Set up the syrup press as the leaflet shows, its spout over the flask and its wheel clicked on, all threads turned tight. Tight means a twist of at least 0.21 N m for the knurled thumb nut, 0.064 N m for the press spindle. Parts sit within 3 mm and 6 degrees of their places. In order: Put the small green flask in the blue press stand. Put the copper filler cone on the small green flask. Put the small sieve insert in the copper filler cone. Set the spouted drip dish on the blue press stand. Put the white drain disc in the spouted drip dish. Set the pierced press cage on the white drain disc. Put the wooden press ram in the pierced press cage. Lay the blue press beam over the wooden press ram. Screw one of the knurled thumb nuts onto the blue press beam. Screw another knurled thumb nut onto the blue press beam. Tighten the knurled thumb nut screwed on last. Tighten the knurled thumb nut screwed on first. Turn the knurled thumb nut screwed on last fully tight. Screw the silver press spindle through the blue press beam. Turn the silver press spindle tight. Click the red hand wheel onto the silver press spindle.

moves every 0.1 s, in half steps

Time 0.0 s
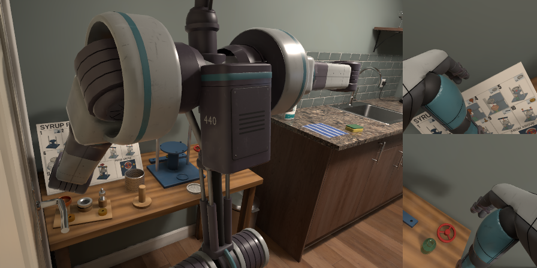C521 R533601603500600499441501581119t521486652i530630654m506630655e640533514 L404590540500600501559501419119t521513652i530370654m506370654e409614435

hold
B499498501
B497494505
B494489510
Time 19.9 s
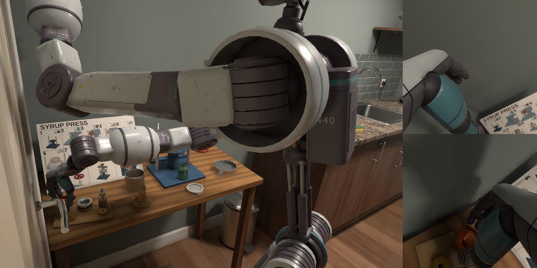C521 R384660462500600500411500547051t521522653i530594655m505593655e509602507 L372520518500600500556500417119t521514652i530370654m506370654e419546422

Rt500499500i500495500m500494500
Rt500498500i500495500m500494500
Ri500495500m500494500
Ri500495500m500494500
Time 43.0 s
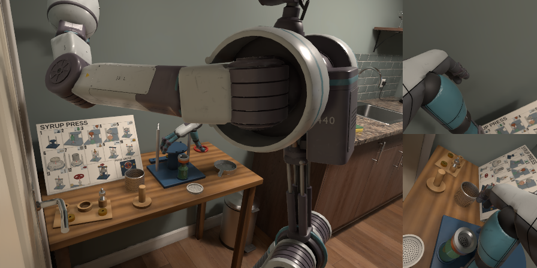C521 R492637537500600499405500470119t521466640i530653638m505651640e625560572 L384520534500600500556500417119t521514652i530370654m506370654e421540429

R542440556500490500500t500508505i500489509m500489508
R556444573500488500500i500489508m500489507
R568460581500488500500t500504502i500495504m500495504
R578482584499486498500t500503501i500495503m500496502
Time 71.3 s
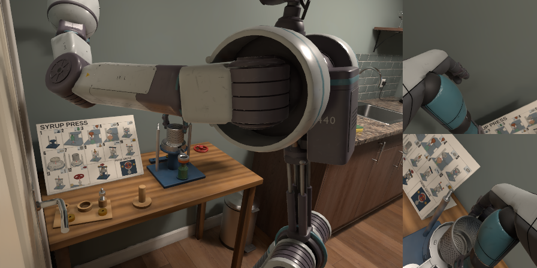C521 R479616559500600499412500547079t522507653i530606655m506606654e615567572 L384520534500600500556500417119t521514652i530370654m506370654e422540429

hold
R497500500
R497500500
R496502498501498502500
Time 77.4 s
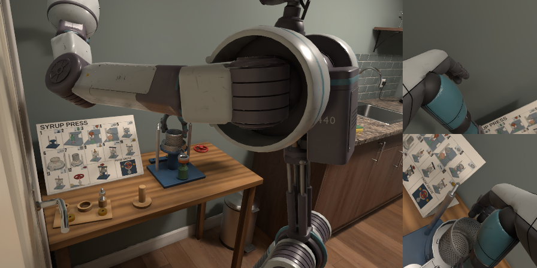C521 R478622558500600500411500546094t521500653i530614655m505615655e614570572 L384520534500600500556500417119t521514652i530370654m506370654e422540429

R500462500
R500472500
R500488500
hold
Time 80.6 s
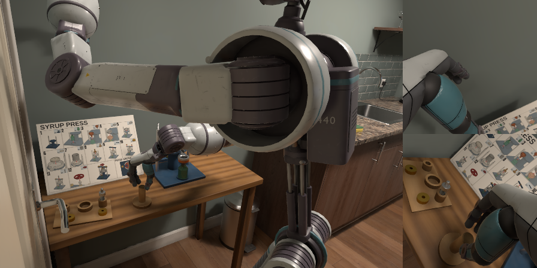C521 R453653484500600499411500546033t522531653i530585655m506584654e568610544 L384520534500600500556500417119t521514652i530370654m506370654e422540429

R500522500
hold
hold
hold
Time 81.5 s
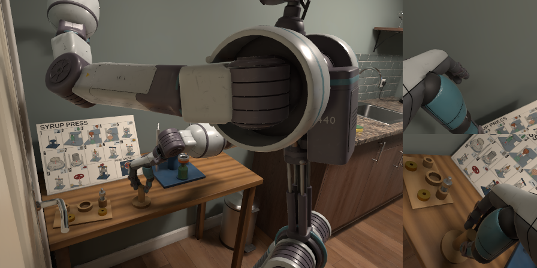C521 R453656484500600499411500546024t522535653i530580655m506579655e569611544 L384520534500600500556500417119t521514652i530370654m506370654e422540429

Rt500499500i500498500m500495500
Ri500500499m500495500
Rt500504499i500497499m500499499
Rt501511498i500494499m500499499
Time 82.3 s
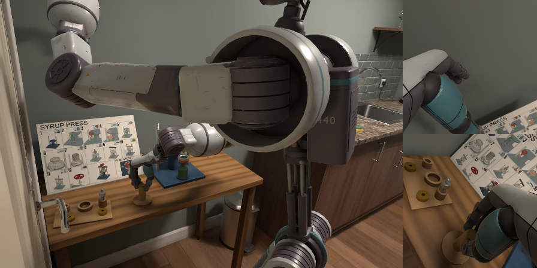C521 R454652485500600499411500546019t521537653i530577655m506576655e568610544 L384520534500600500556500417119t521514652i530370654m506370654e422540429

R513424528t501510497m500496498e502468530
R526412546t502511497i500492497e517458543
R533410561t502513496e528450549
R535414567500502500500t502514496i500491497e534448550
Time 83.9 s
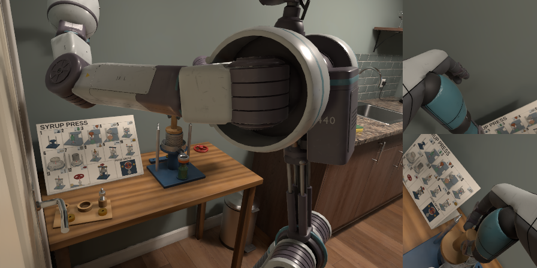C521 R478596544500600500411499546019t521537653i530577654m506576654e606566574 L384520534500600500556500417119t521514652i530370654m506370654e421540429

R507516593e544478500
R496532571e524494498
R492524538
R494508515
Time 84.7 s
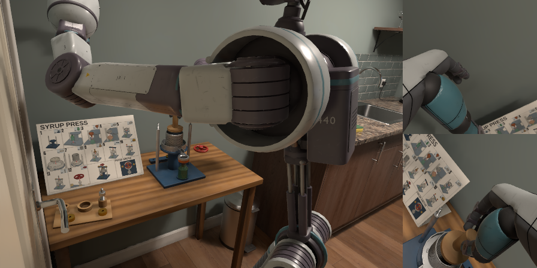C521 R478600559499600500411499546019t521537653i530577654m506576654e613564574 L384520534500600500556500417119t521514652i530370654m506370654e421540429

R499502498
R499504496
R501504494
R501504494
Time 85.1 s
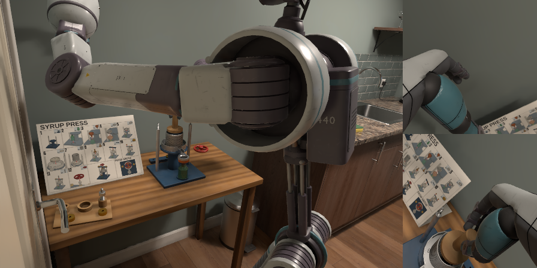C521 R478600558499600500411499546019t521537653i530577654m506576654e613564574 L384520534500600500556500417119t521514652i530370654m506370654e422540429

R499504496
R499506498
R500508500
R500510500t503513497i499490497
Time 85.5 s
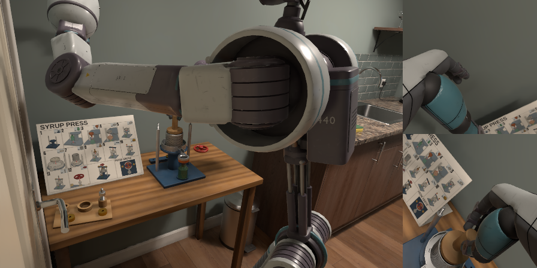C521 R478602558499600500411499546019t521537653i530577654m506576654e612565574 L384520534500600500556500417119t521514652i530370654m506370654e422540429

R500508500
R500508500
R500506500
R500506500
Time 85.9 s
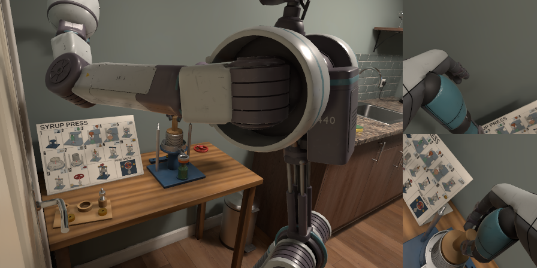C521 R478603558499600500411499546019t522537653i530577654m506576654e613565574 L384520534500600500556500417119t521514652i530370654m506370654e422540429

R500504500
hold
hold
hold
R500520500
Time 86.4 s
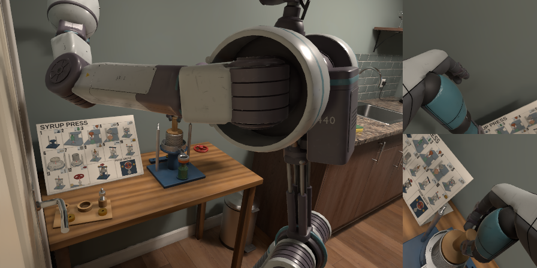C521 R478604558499600500411499546019t522537653i530577654m506576654e613565573 L384520534500600500556500417119t521514652i530370654m506370654e421540429

R500542500
R502556499
R500552500
R500544500
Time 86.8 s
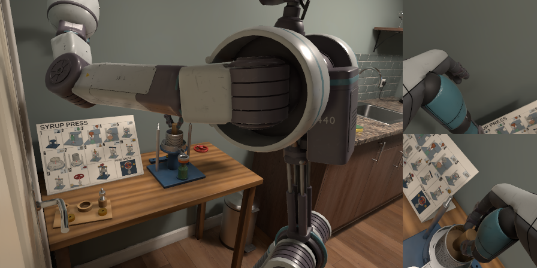C521 R478613558500600500411499547019t522537653i530577654m506576654e614569572 L384520534500600500556500417119t521514652i530370654m506370654e421540429

R500532500
R500516500
hold
hold
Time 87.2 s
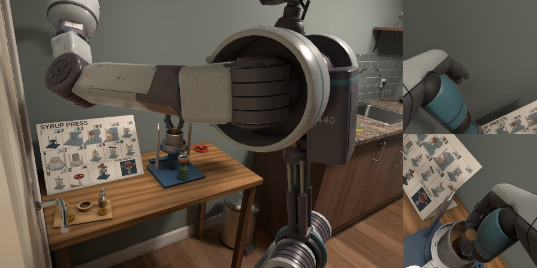C521 R478618558499600500411499547019t522537653i530577654m506576654e614570571 L384520534500600500556500417119t521514652i530370654m506370654e421540429

hold
Rt501511497i499493498
Rt500498501i499507502m500492494
Rt499476503i498527504m502477470
Rt498458501i496538502m502479454
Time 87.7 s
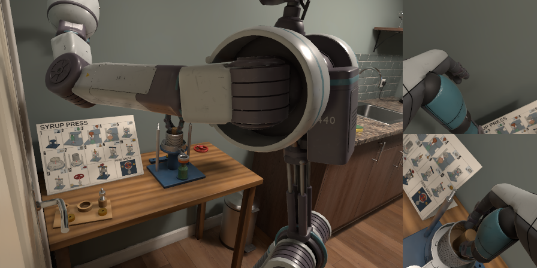C521 R478618558499600500411499547026t522530655i529587657m506565644e614570571 L384520534500600500556500417119t521514652i530370654m506370654e422540429

Rt500461498i494538497m502488455
Rt500468498i496530497m501500472
Rt500470494i496524494m501500486
Rt500488497i498510497m500500494
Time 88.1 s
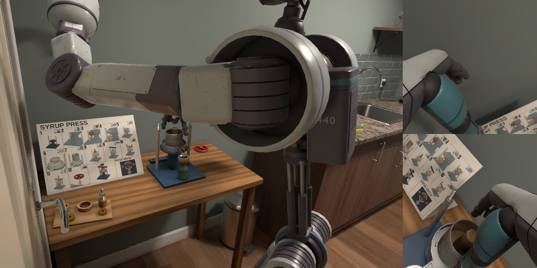C521 R478618558499600500411499547076t522492654i523623655m508554596e614571571 L384520534500600500556500417119t521514652i530370654m506370654e421540429

Rm500500497
R500490500t500507501i499491501
R500468500t500512502i500488502
R493452511500496500500t500513501i500490501
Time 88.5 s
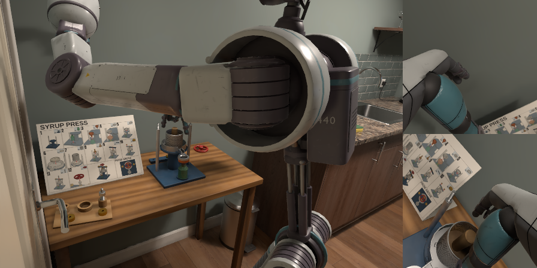C521 R478615558499600500411499546073t522494653i522620654m508554593e614570572 L384520534500600500556500417119t521514652i530370654m506370654e421540429

R479456528500486500500t500511500i500493500
R466472549500476500500t500510500i500492500
R457488573500468500500t500510500i500491500e475482511
R461508585499464498500t500509498i500490498
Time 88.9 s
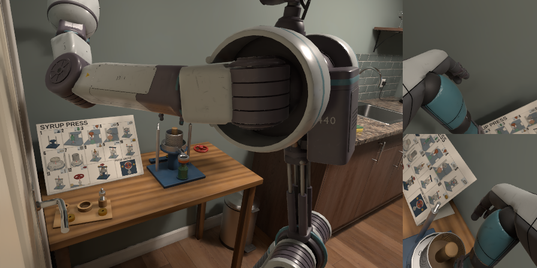C521 R472609567500600500405500532054t522507654i522610655m508554593e610566574 L384520534500600500556500417119t521514652i530370654m506370654e422540429

R475534586500462500500t500510491i500489492
R490560576498462501500t501510486i501490487
R500578565498462501500t502509483i502491484
R505586553500462500500t502505490i502495491
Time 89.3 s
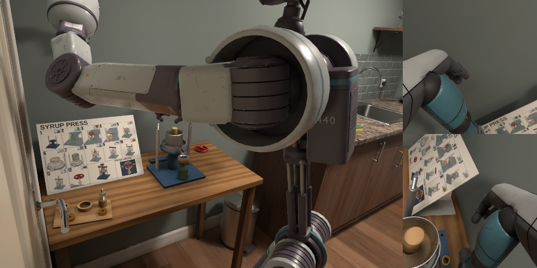C521 R469619582500600499400500506033t523521639i523595641m508554593e607567574 L384520534500600500556500417119t521514652i530370654m506370654e422540429

R506594542501462502500t501505494i501497494
R503598531501462502500i500501500
R501600523502464499500t500505498i500498501m500500498
R500602513502462499500t500499499i500498499m500501500
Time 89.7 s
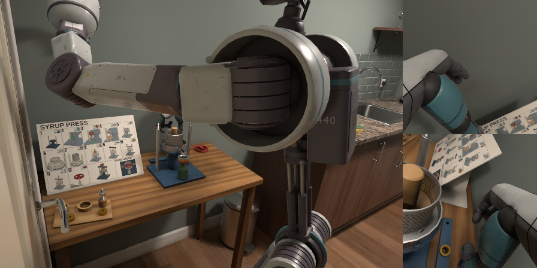C521 R469639589500600499402500479026t524527633i524592637m508554592e602574571 L384520534500600500556500417119t521514652i530370654m506370654e422540429

R499602506502462499500t500497502i500500499m500500501
R499596496500464500500t500501499i501497497m500500499
R498582488502470499500t500501500i500499500m500500501e460532486
R497556490503478500500i500499500e471518490
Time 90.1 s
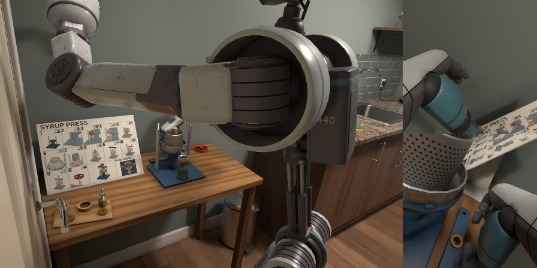C521 R469658589500600499411500455025t524527633i525589635m508554592e594583568 L384520534500600500556500417119t521514652i530370654m506370654e421540429

R498526494m500500501
R499506498500496500500
R502500499
hold
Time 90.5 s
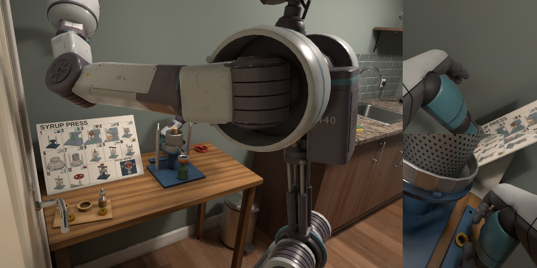C521 R469662588500600499413500450025t524526634i525590635m508554593e592584567 L384520534500600500556500417119t521514652i530370654m506370654e422540429

R500510500
R497532497
R498550494
R499552496
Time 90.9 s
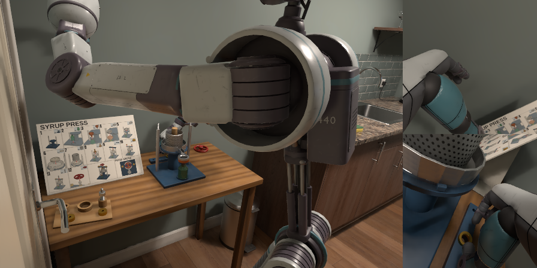C521 R469667588500600499413500451025t524526634i525590635m508554593e590587566 L384520534500600500556500417119t521514652i530370654m506370654e422540429

R501540502
R500520500
hold
hold
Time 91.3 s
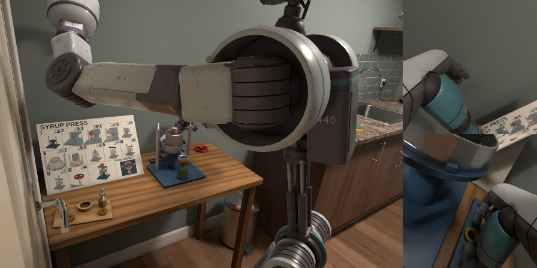C521 R469672588500600499413500451025t524526634i525589635m508554593e589589564 L384520534500600500556500417119t521514652i530370654m506370654e422540429

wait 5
R500502500i500501501
hold
hold
R500502500500500500500t500503500i500497501
Rt500505500i500495501
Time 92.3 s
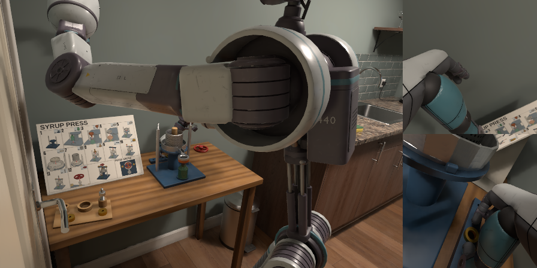C521 R469672588500600499413499451023t524528634i525588635m508554593e589589564 L384520534500600500556500417119t521514652i530370654m506370654e422540429

Ri501495500
R501504502500500500500t500503500i501495500
R501502502t500502500i501495500
Ri500495500
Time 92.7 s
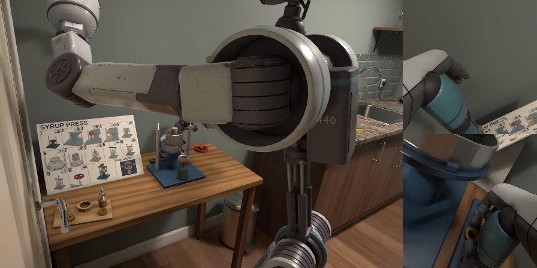C521 R469672588500600499413499451015t524532634i526581635m508554593e589589564 L384520534500600500556500417119t521514652i530370654m506370654e422540429

Rt500497499i500495500
R500502500i500495500
Rt500502499i500498499
Rt500511498i501493497m500500497
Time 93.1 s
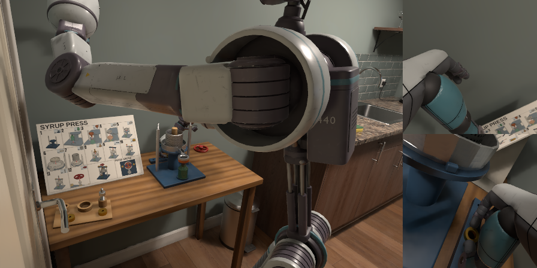C521 R469672588500600499413499451014t524532633i526578635m508554593e589589564 L384520534500600500556500417119t521514652i530370654m506370654e422540429

Rt501517495i502488494m500499496
Rt502517494i503485493m500499496
R500502500t501517494i503483492m500500496
Rt501517493m500500496
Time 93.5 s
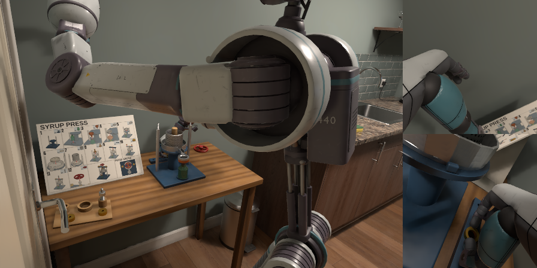C521 R469672588500600499413499451011t524535633i526578635m508554587e589589564 L384520534500600500556500417119t521514652i530370654m506370654e422540429

Rm500500496
Rt502517493m500500496
hold
Rm500500496
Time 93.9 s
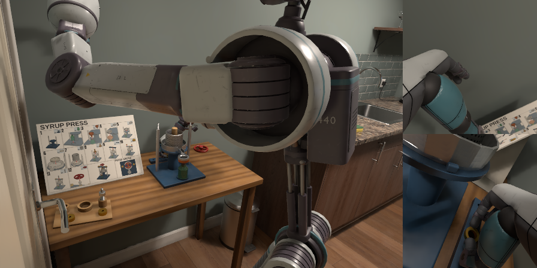C521 R469672588500600499413499451011t524535633i526579635m509554583e589589564 L384520534500600500556500417119t521514652i530370654m506370654e422540429

hold
R500498500m500501497
R500492500
R500482503
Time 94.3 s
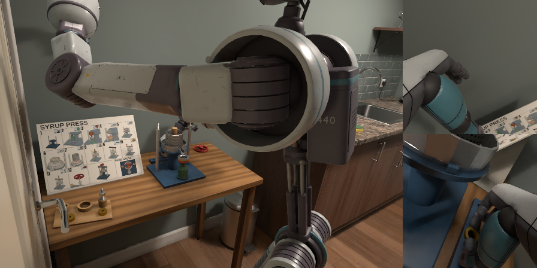C521 R469672588500600499413500451011t524535634i526578636m509555579e590589564 L384520534500600500556500417119t521514652i530370654m506370654e422540429

R504468507
R513460515
R530466524t502520491i504481490m500501499
R545472532500498500500
